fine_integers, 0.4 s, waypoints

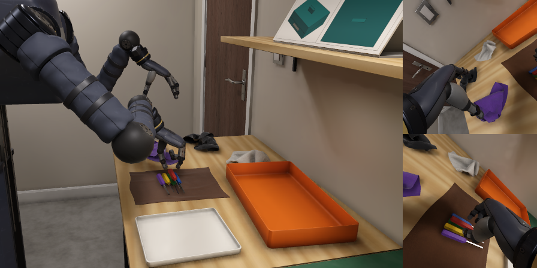R 424 9 60, -3 0 -100, 100 3 -3, 14, tips 15 26 124, 15 67 126, 6 43 74, -10 40 66, -21 39 60. L 413 252 239, 0 0 -100, -100 0 0, 96, tips 15 12 123, 21 -106 124, 4 -106 125, -13 -107 122, -28 -104 102. Base. Camera 265 -1173 520, 20 94 -28, 98 -20 2
42351,900,6047,-21696,-22388,321,1393,1464,2648,12389,1533,6746,12572,622,4334,7399,-985,4024,6625,-2132,3886,5957,41349,25227,23940,22211,-22211,-2,9600,1501,1199,12308,2112,-10568,12423,397,-10621,12529,-1256,-10690,12155,-2816,-10438,10222,0,0,0

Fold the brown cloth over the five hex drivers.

33555,-11510,10317,-21829,-22566,-27,1421,1488,2695,12395,1536,6747,12496,614,4302,7404,-991,3997,6574,-2106,3888,5972,41339,25205,23949,22213,-22214,-4,9600,1501,1199,12308,2112,-10567,12423,397,-10621,12529,-1256,-10690,12155,-2816,-10437,10222,0,-1,3
